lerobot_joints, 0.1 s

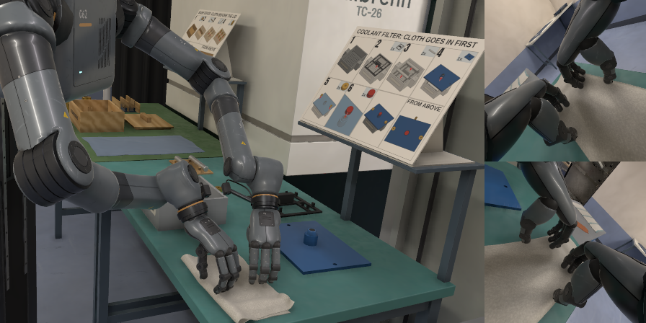R joints 28 37 -82 104 -1 -86 116, 440 -90 824, 0 -1 -100, 88 -48 0, 44, tips 17 16 124, 26 77 124, 6 77 125, -15 77 121. L joints 55 32 -88 83 75 -28 -18, 520 -35 825, 0 0 -100, -22 98 0, 44, tips 17 -17 124, 26 -77 125, 6 -77 124, -15 -77 121. Torso joints 785. Base. Camera 558 -1060 1366, -9 96 -28, 99 12 10
{"right_j1.pos": 28.4, "right_j2.pos": 37.3, "right_j3.pos": -82.3, "right_j4.pos": 104.0, "right_j5.pos": -1.3, "right_j6.pos": -86.0, "right_j7.pos": 115.6, "right_grip.pos": 46, "right_thumb_x.pos": 16.9, "right_thumb_y.pos": 16.1, "right_thumb_z.pos": 123.6, "right_index_x.pos": 26.3, "right_index_y.pos": 76.8, "right_index_z.pos": 124.4, "right_middle_x.pos": 5.6, "right_middle_y.pos": 77.0, "right_middle_z.pos": 124.7, "right_ring_x.pos": -15.3, "right_ring_y.pos": 77.1, "right_ring_z.pos": 120.7, "left_j1.pos": 55.3, "left_j2.pos": 32.0, "left_j3.pos": -87.6, "left_j4.pos": 82.8, "left_j5.pos": 75.5, "left_j6.pos": -27.5, "left_j7.pos": -17.6, "left_grip.pos": 46, "left_thumb_x.pos": 16.6, "left_thumb_y.pos": -16.5, "left_thumb_z.pos": 123.6, "left_index_x.pos": 26.3, "left_index_y.pos": -76.8, "left_index_z.pos": 124.9, "left_middle_x.pos": 5.6, "left_middle_y.pos": -77.2, "left_middle_z.pos": 124.3, "left_ring_x.pos": -15.3, "left_ring_y.pos": -77.0, "left_ring_z.pos": 121.3, "t1.pos": 785.0, "forward.pos": 0.0, "left.pos": 0.0, "turn_left.pos": 0.0}

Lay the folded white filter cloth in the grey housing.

{"right_j1.pos": 28.0, "right_j2.pos": 36.9, "right_j3.pos": -82.5, "right_j4.pos": 102.7, "right_j5.pos": -1.9, "right_j6.pos": -85.0, "right_j7.pos": 116.0, "right_grip.pos": 46, "right_thumb_x.pos": 16.8, "right_thumb_y.pos": 15.9, "right_thumb_z.pos": 123.5, "right_index_x.pos": 26.1, "right_index_y.pos": 76.6, "right_index_z.pos": 124.4, "right_middle_x.pos": 5.6, "right_middle_y.pos": 76.8, "right_middle_z.pos": 124.3, "right_ring_x.pos": -15.1, "right_ring_y.pos": 76.6, "right_ring_z.pos": 121.2, "left_j1.pos": 54.8, "left_j2.pos": 31.1, "left_j3.pos": -87.7, "left_j4.pos": 81.4, "left_j5.pos": 75.7, "left_j6.pos": -27.0, "left_j7.pos": -18.6, "left_grip.pos": 46, "left_thumb_x.pos": 16.6, "left_thumb_y.pos": -15.8, "left_thumb_z.pos": 123.7, "left_index_x.pos": 26.2, "left_index_y.pos": -77.3, "left_index_z.pos": 124.5, "left_middle_x.pos": 5.6, "left_middle_y.pos": -77.9, "left_middle_z.pos": 124.4, "left_ring_x.pos": -15.1, "left_ring_y.pos": -77.1, "left_ring_z.pos": 121.2, "t1.pos": 785.0, "forward.pos": 0.1, "left.pos": 0.0, "turn_left.pos": 0.0}
